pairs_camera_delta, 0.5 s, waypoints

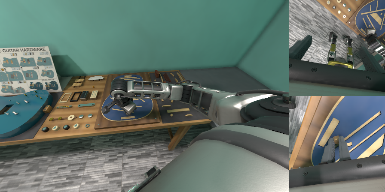R -95 90 535, 0 56 83, -78 -52 35, 11. L -351 -145 133, 0 69 72, 86 -37 35, 110. Base. Head -31 46. Camera 493, 0 -69 -72

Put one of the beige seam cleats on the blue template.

R: position x=-1 y=+4 z=+3 rotation rx=-0.2 ry=-0.1 rz=+0.1 grip=-11 | L: position x=+0 y=+0 z=+0 | head pan=+0.1 tilt=-0.1
